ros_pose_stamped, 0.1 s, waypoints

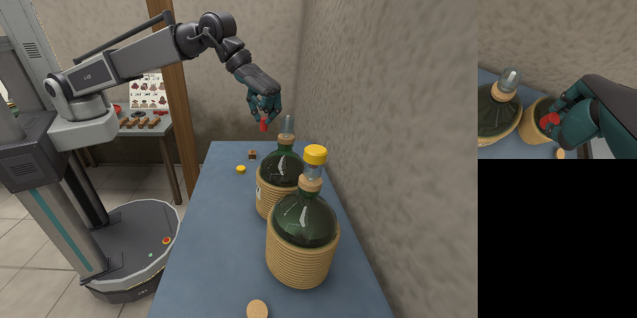R 532 -651 412, -1 0 -100, 63 -78 0, 13, tips 15 33 122, 24 61 123, 6 60 123, -8 28 65, -17 31 57. Base. Camera 240 -1096 623, 37 76 -54, 89 -45 -3
pose: {position: {x: 0.5323, y: -0.6514, z: 0.4118}, orientation: {x: -0.942, y: -0.335, z: 0.004, w: 0.001}}
gripper: {position: 0.0130}
thumb: {thumb_x: 0.0152, thumb_y: 0.0329, thumb_z: 0.1216}
index: {index_x: 0.0237, index_y: 0.0613, index_z: 0.1226}
middle: {middle_x: 0.0059, middle_y: 0.0604, middle_z: 0.1226}
ring: {ring_x: -0.0080, ring_y: 0.0284, ring_z: 0.0649}
little: {little_x: -0.0169, little_y: 0.0312, little_z: 0.0567}
base: {forward: 0.0000, left: 0.0000, turn_left: 0.000}

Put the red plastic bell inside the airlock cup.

pose: {position: {x: 0.5975, y: -0.6321, z: 0.4393}, orientation: {x: -0.946, y: -0.325, z: 0.001, w: 0.000}}
gripper: {position: 0.0004}
thumb: {thumb_x: 0.0165, thumb_y: 0.0439, thumb_z: 0.1177}
index: {index_x: 0.0226, index_y: 0.0546, index_z: 0.1208}
middle: {middle_x: 0.0054, middle_y: 0.0545, middle_z: 0.1198}
ring: {ring_x: -0.0081, ring_y: 0.0284, ring_z: 0.0633}
little: {little_x: -0.0164, little_y: 0.0312, little_z: 0.0574}
base: {forward: 0.0002, left: 0.0001, turn_left: 0.001}
